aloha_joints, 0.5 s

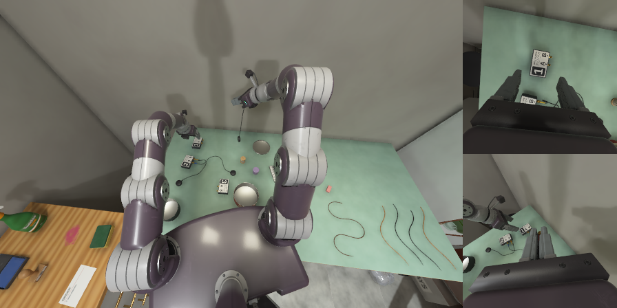R joints 17 32 5 94 77 43 67, 620 -202 361, 63 51 -59, 63 -78 0, 8. L joints -11 73 -12 71 10 27 160, 662 51 133, 35 -15 -93, -40 -92 0, 72. Torso joints 875. Base. Camera 13 -20 841, 54 -15 -83, -26 -97 0
[-0.197, 1.273, -0.215, 1.239, 0.177, 0.470, 2.786, 0.77, 0.292, 0.555, 0.082, 1.633, 1.338, 0.755, 1.170, 0.08, 0.875, 0.000, 0.000, 0.000]

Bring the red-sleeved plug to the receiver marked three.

[-0.196, 1.273, -0.216, 1.236, 0.175, 0.478, 2.788, 0.77, 0.293, 0.533, 0.060, 1.627, 1.302, 0.766, 1.231, 0.00, 0.875, 0.000, 0.000, 0.000]
